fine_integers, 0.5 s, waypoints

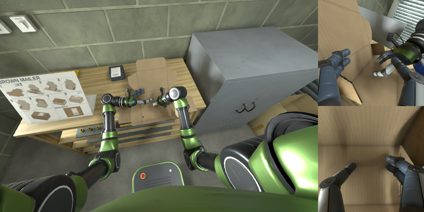R 552 -112 22, 41 -1 -91, 10 -99 5, 69, tips 0 -43 146, 12 43 146, -12 43 147. L 577 -10 111, 39 -90 -17, -87 -42 24, 95, tips 0 56 145, 12 -55 147, -12 -56 146. Base. Head -10 57. Camera 99 -12 694, 54 -9 -84, -17 -99 0
55167,-11153,2235,30364,1664,6586,6906,0,-4326,14571,1152,4303,14608,-1151,4277,14660,57734,-980,11148,17229,-8554,12336,9484,0,5633,14543,1151,-5495,14651,-1152,-5627,14639,0,0,0,-1707,9889

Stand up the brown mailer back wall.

55167,-11235,998,30361,1631,6403,7404,0,-4820,14665,1152,4336,14610,-1152,4311,14773,52073,-1341,9650,17195,-8499,12301,9465,0,5619,14498,1152,-5555,14621,-1151,-5505,14637,-5,14,3,-1707,9889
